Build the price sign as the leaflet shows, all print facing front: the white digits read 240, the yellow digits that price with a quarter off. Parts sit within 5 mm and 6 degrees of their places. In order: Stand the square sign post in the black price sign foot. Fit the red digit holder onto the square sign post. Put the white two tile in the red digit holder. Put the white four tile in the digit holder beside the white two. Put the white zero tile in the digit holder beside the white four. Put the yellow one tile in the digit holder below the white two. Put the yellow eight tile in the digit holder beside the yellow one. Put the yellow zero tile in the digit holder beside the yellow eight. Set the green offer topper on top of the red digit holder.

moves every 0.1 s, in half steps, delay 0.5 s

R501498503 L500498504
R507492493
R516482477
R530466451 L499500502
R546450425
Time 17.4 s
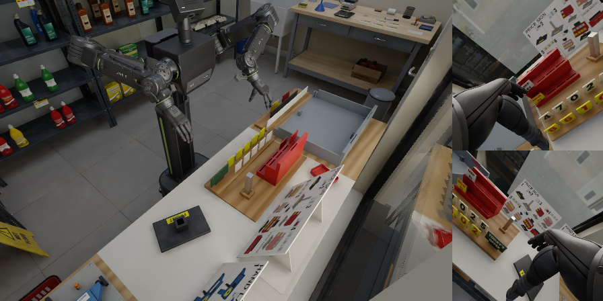C545 R461659435500600500581500441081t513490603i518589604m503590605r489590602l476588586e374600476 L543669500500600500419500558081t513510603i518411604m503410605r489410602l476412586e552599580

R558440406e559514423
R564436396e573508423
R565432394e584496432
R567430395e595486441
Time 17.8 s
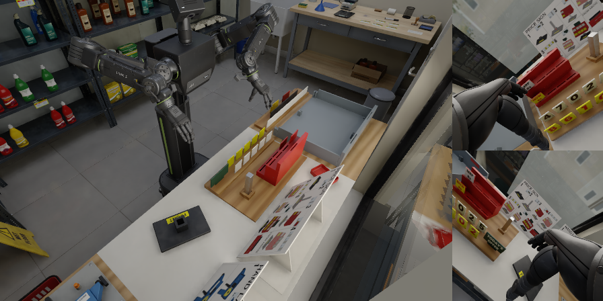C545 R463658433500600500581500441081t513490603i518589604m503590605r489590602l476588586e375600474 L543669500500600500419500558081t513510603i518411604m503410605r489410602l476412586e552599580

R566430397e605476452
R566432397 L500498504
R560442410497500498500
R547454431
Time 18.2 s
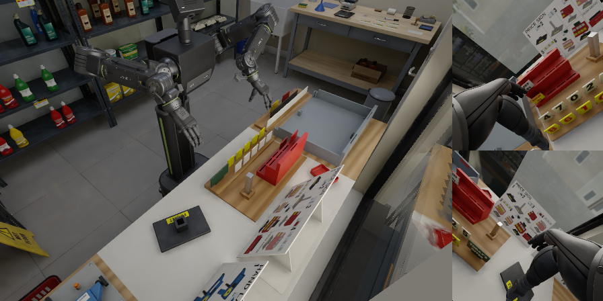C545 R472648417499600501581501442081t513490603i518589604m503590605r489590602l476588586e383602463 L543670500500600500419500558081t513510603i518411604m503410605r489410602l476412586e552599580

R532470456
hold
hold
R501496503
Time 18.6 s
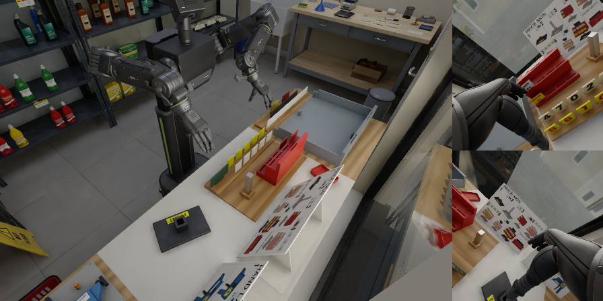C545 R483637399499600502581502441081t513490603i518589604m503590605r489590602l476588586e400599455 L543669500500600500419500558081t513510603i518411604m503410605r489410602l476412586e552599580

hold
hold
hold
hold
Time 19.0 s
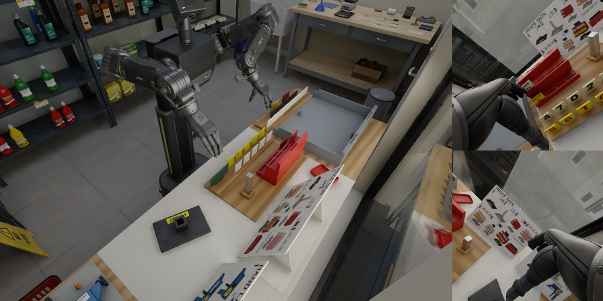C545 R488633392500600501581501441081t513490603i518589604m503590605r489590602l476588586e411597451 L543670500500600500419500559081t513510603i518411604m503410605r489410602l476412586e552599580

R499496506
hold
R497496505
hold
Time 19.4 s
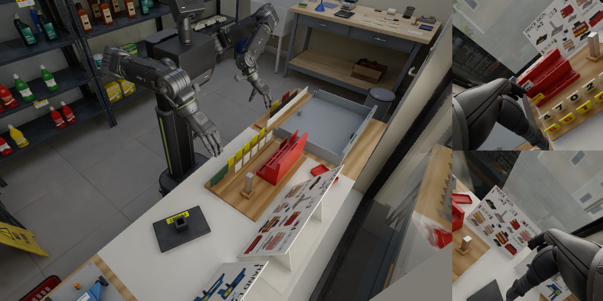C545 R488632392500600500581500441081t513490603i518589604m503590605r489590602l476588586e412597451 L543669500500600500419500558081t513510603i518411604m503410605r489410602l476412586e552599580

hold
R500498504
hold
hold
B500496500
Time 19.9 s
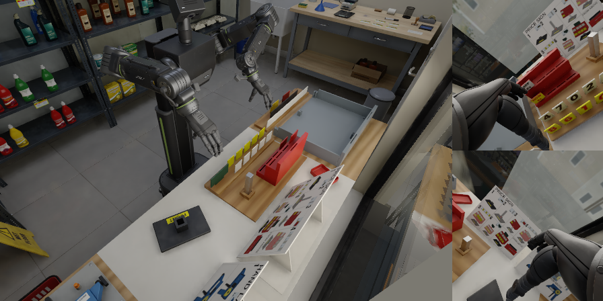C545 R488632392500600500581500441081t513490603i518589604m503590605r489590602l476588586e411597452 L543669500500600500419500559081t513510603i518411604m503410605r489410602l476412586e552599580

B500489499
B499481499
B499473498
B499466498
B499460497
B498455497
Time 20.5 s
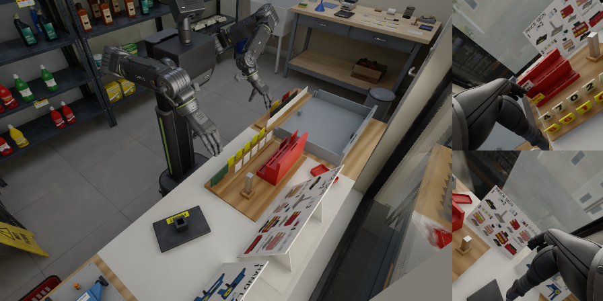C545 R488632392500600500581500441081t513490603i518589604m503590605r489590602l476588586e411597451 L542669500500600500419500559081t513510603i518411604m503410605r489410602l476412586e551599580

B498449497
B498445497
B498441496
B497439496
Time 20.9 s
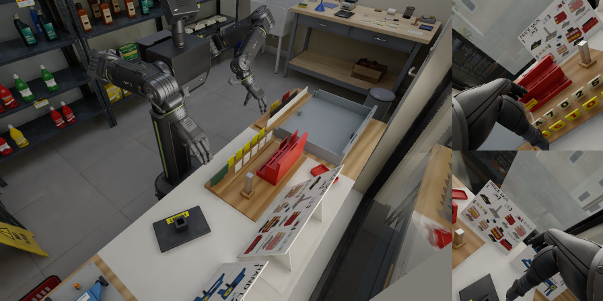C545 R479632382500600500581500441081t513490603i518589604m503590605r489590602l476588586e404597443 L534669489500600500419500559081t513510603i518411604m503410605r489410602l476412586e545599571

B497437496
B498436496
B498436496
B498437496
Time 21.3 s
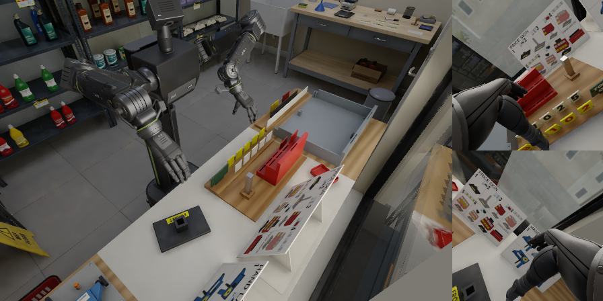C545 R464632364500600500580500440081t513490603i518589604m503590605r489590602l476588586e390597427 L520669471500600500420500560081t513510603i518411604m503410605r489410602l476412586e532599554

B498439496
B498442496
B498447496
B498451496
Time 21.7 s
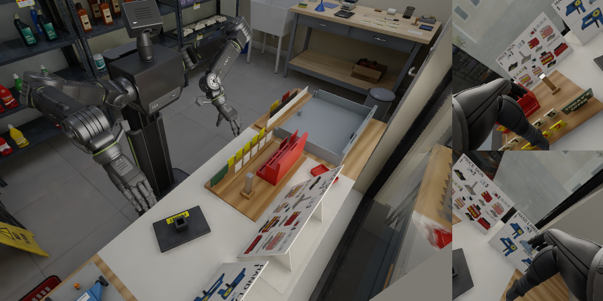C545 R445632343500600500579500439081t513490603i518589604m503590605r489590602l476588586e372597407 L502669449500600500421500561081t513510603i518411604m503410605r489410602l476412586e516599532

B498457497
B498463498
B499469498
B499476498
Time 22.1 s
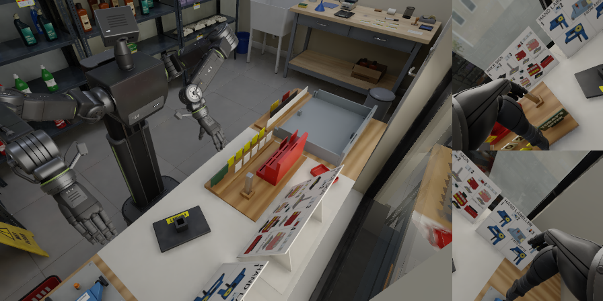C545 R427632323500600500579500438081t513490603i518589604m503590605r489590602l476588586e355597388 L486669429500600500421500562081t513510603i518411604m503410605r489410602l476412586e500599511

B499484499
B500492500
hold
hold
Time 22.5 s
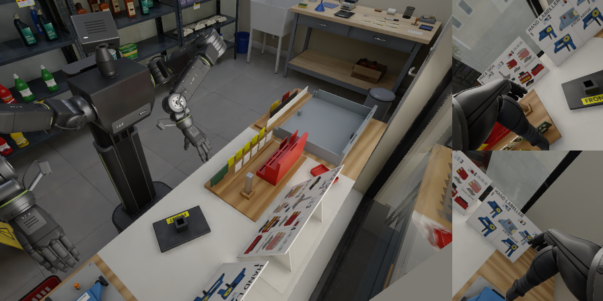C545 R414632309500600500578500438081t513490603i518589604m503590605r489590602l476588586e342597374 L474669415500600500422500562081t513510603i518411604m503410605r489410602l476412586e488599496

hold
hold
hold
hold
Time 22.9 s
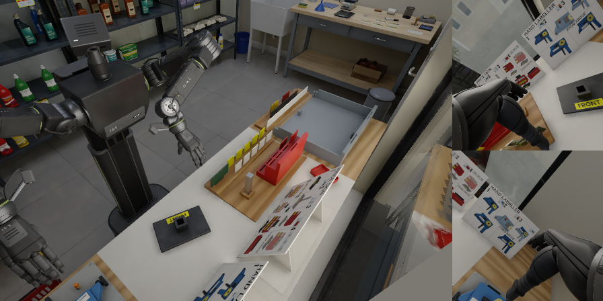C545 R410632305500600500578500437081t513490603i518589604m503590605r489590602l476588586e336597369 L470669410500600500422500562081t513510603i518411604m503410605r489410602l476412586e483599490

hold
hold
E503499
E521496
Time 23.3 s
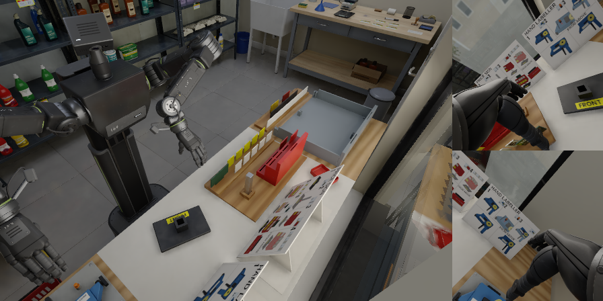C545 R411632305500600500578500438081t513490603i518589604m503590605r489590602l476588586e336597369 L470669410500600500422500562081t513510603i518411604m503410605r489410602l476412586e483599490

E552491
E586485
E609480
E615479
